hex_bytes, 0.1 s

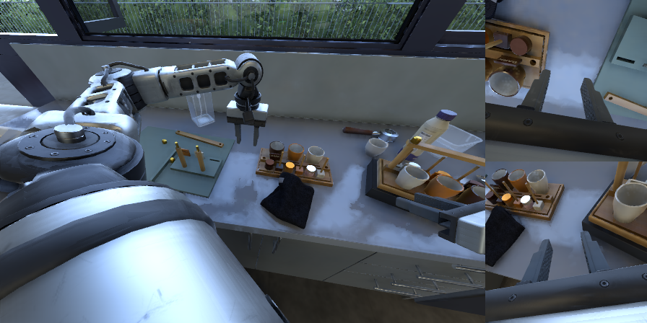R 377 315 191, -19 58 80, 97 0 23, 41. L 15 326 424, 1 100 1, -97 1 23, 44. Base. Head 48 45. Camera 438, 0 71 71, 100 0 0

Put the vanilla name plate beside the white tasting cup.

800800800800800800A0982593680780080080099D800800800800800
